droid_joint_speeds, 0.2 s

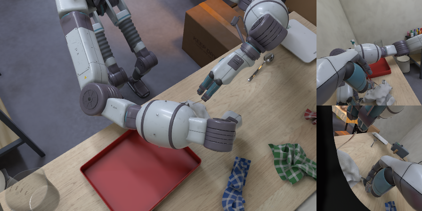R joints 107 19 -48 63 90 -95 -63, 870 -41 870, 0 0 -100, -21 98 0, 10, tips 20 42 153, 30 76 154, 6 69 151. L joints 112 32 -55 92 106 -71 -13, 749 -44 1025, -17 -32 -93, -30 92 -26, 22, tips 21 -37 153, 29 -79 155, 6 -79 154. Torso joints 279. Base. Camera 1069 -467 1790, -41 29 -87, 58 82 0

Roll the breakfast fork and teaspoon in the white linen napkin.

[0.00, 0.00, 0.00, 0.00, 0.00, 0.00, 0.00, 1.00, 0.000, 0.000, 0.000, 0.000, 0.000, 0.000, 0.000, 0.000, 0.000, 0.00, 0.00, 0.00, 0.00, 0.00, 0.00, 0.00, 0.82, 0.000, 0.000, 0.000, 0.000, 0.000, 0.000, 0.000, 0.000, 0.000, 0.000, 0.000, 0.000, 0.00]
